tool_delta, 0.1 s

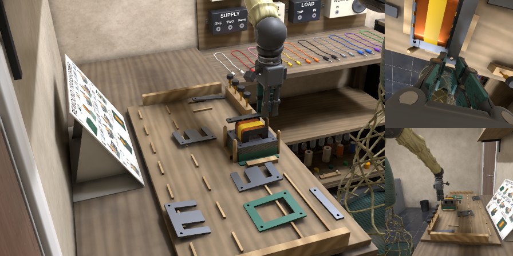R 192 604 1122, 0 100 0, -28 0 96, 19. Camera 728, -3 51 86, 100 5 0

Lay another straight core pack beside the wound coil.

R500499501500500500490
